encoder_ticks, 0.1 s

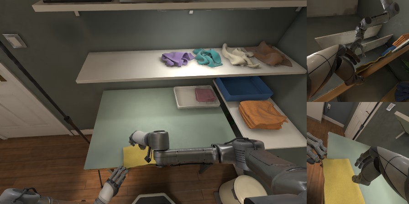R joints 31 28 -82 108 5 -50 44, 432 65 890, 5 7 -100, 57 82 9, 32, tips 15 26 134, 25 75 136, 7 75 135, -11 75 131. L joints 15 35 -106 59 -109 -92 161, 307 143 812, 75 -52 -41, -33 23 -91, 50, tips 13 -18 134, 25 -83 135, 7 -84 135, -11 -85 131. Torso joints 927. Base. Camera 131 -4 1622, 65 -4 -76, -6 -100 0
2397,2362,1117,3279,2105,1482,2547,32,15,26,134,25,75,136,7,75,135,-11,75,131,2219,2443,846,2714,807,1005,3884,50,13,-18,134,25,-83,135,7,-84,135,-11,-85,131,927,0,0,2048

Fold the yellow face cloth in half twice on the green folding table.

2491,2311,1074,3228,2237,1464,2494,33,15,26,134,25,74,135,7,75,135,-11,75,131,2223,2439,849,2708,810,1010,3889,50,14,-18,134,25,-84,135,7,-84,135,-11,-84,131,928,0,0,2048
